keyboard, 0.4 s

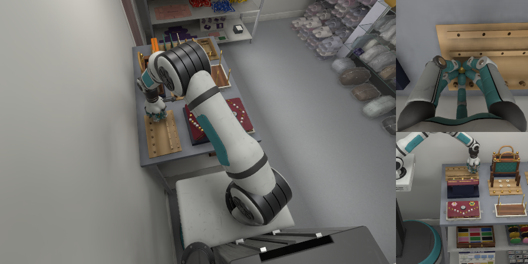R -217 801 560, 0 100 0, -65 0 -76, 15, tips 0 -17 145, 15 -5 144, 9 12 144, -9 12 143, -14 -5 143. Base. Head -12 60. Camera 824, 0 87 50, 100 0 0

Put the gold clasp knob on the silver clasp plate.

> r7 x1 thumb 0 -3 1 index 2 1 1 ring -1 0 0 little -1 0 1
